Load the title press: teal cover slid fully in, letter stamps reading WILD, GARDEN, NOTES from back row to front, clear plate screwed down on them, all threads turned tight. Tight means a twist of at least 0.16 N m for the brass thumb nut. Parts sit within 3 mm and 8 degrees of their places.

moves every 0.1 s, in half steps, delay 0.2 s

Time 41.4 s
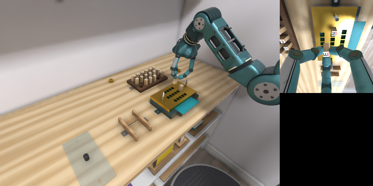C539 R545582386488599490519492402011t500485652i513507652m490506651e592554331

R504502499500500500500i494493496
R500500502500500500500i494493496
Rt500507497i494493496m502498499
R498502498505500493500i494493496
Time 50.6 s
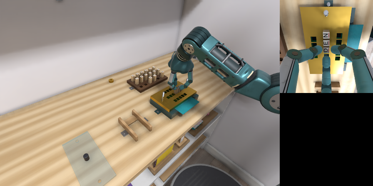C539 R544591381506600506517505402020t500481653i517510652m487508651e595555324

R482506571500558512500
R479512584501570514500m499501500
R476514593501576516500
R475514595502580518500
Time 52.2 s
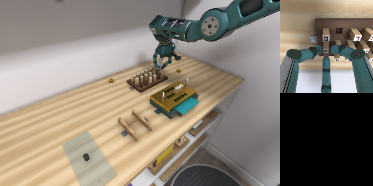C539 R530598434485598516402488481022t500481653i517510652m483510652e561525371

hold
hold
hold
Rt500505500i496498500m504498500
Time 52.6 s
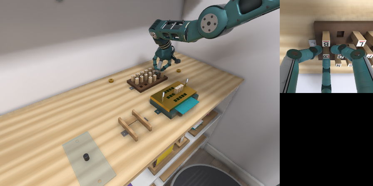C539 R530602434485597517403488481022t500481653i517510652m483510652e560524372

hold
Rt500505500i496498500m504498500
Rt500506500i496497500m504498500
Rt500503499i497498499m503499499
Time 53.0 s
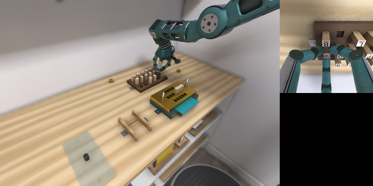C539 R530602434485597517403488481017t500484653i515509653m485508652e560524372

R500500500t500505497i493496496m507496496
Rt500506496i491495495m509495495
hold
R500488500m507496496
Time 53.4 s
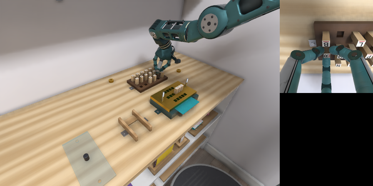C539 R530602434485597516403488481013t500486653i514508653m487507652e560524372

R500470500
R502446498500498500500
R503420493500494500500
R505418474500478500500
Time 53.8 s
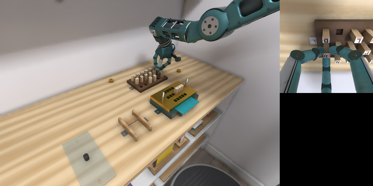C539 R530599434485597517403488481013t500486652i514508652m488507652e561525371

R510438449500458500500
R519468425500438498500
R524488407500424500500
R526498397500414500500
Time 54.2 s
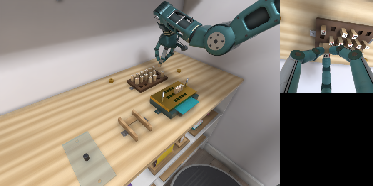C539 R531584427482597513409488461013t500486652i514508652m488507652e566534364

R527502394500412500500
R528502396500412500500
R526502397500412500500
R522500399500414500500
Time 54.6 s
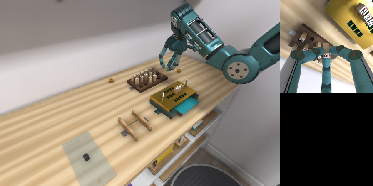C539 R536583406477597501447489416013t500486652i514508652m488507652e578548346

R521500406500420500500
R519500423500434500500
R513502446498454500500
R506502470498474500500
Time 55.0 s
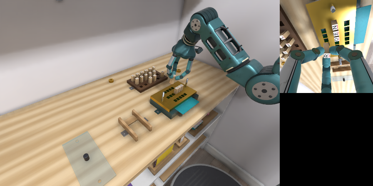C539 R540583387480598490497489401013t500486652i514508652m488507652e591554332

hold
R502500498
hold
Ri492495495m506497497
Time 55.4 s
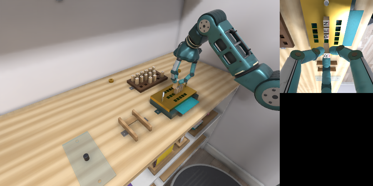C539 R542583379483597486519489402013t500486652i514508652m488507652e595555327

R498502500501498494500
R494508499504494481500
R492520500506492478500
R494538499
R500546500
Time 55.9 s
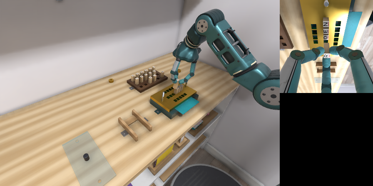C539 R542584379489598486520489403013t500486652i514508652m488507652e593555328

R502542500
R502528500
R500514500
hold
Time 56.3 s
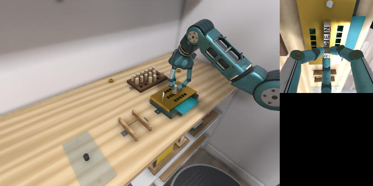C539 R541592379494599487522489403013t500486652i514508652m488507652e594555327

hold
hold
hold
R500502500t500503499i496497498m503499499
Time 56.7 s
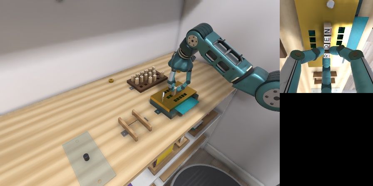C539 R541594379494599488522489403013t500486652i514508652m488507652e594555326

R500506500t500501500i499500500m501500500
R500508500t500499500i501500500m499500500
R500508500t500498500i501501500m498501500
Rt500497500i502501500m498501500
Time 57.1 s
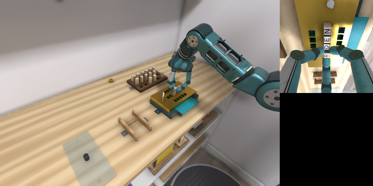C539 R541594379494599488522489403014t500486653i515508652m487507652e594555326

R502496500m498501500
R500478500t500498500i502501500
R498466502t500498500i500500499m498501500
R491468516t500498500i500500499
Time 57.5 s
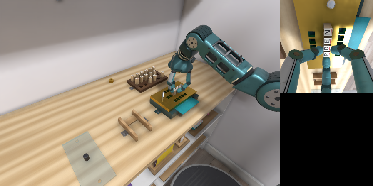C539 R542595379494599488522489403019t500483653i517510653m485508652e595555326

R483482534i499500500
R466498564500502502500
R450510592501502504500i500500501
R442516612501502504500
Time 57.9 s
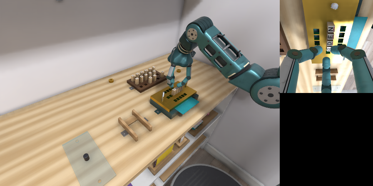C539 R541589381494599488522489403021t500481653i517510652m484509652e591555330

R437518619503502504500
R437518619503504505500
R440516615503504505500
R454512593
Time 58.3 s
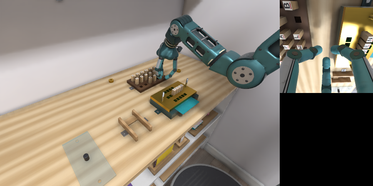C539 R530591401492599488521490403022t500481653i517510653m484509652e579549345

R465512567503502504500
R481522535
R493530514
R500530502502500502500
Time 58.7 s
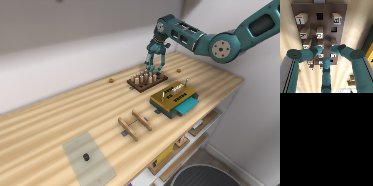C539 R518595424489599488519490402022t500481653i517510653m484509652e569538361

R500524500
R500516498
hold
R500502500
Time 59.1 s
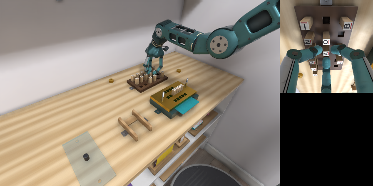C539 R517601425488599489519491402022t500481653i517510653m484509652e568536362

hold
Rt500503500i497498500m502499501
Rt500506500i495497500m503498501
Rm504498500
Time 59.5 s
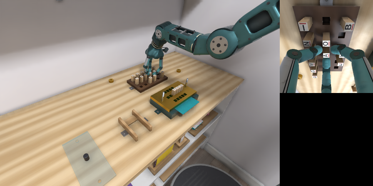C539 R517602425488599489519492402022t500481653i517510653m484509652e568536362

Rt500506500i495497500m505497500
Rt500502499i497498498m503498498
Rt500505497i493496496m507496496
R500496500t500507496i490494494m510494494
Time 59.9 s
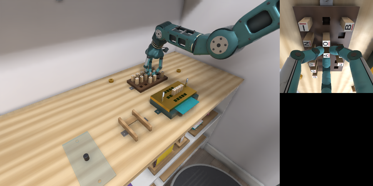C539 R517602425488599489519492402015t500485653i514508653m485508653e568536362

R500482500i491495495m509495495
R500462500
R503434493
R507416484
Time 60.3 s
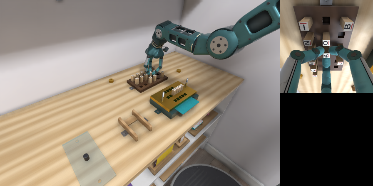C539 R517601425488599489519492402013t500486653i513507653m487508652e568537362

R518426459
R531452430
R541478404
R548492388
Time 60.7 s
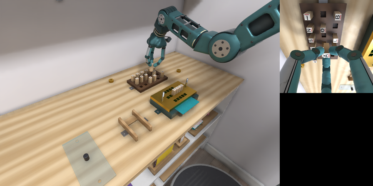C539 R518587423488599490519493402013t500486653i513507653m487508652e570539359

R553500381
R554502378
R550504386
R546502397
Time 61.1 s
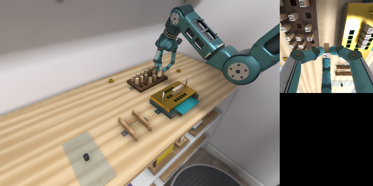C539 R528582400488599491519493402013t500486653i513507653m487508652e580550343

R533502424
R522502450
R510502478
Ri491494495m507496496
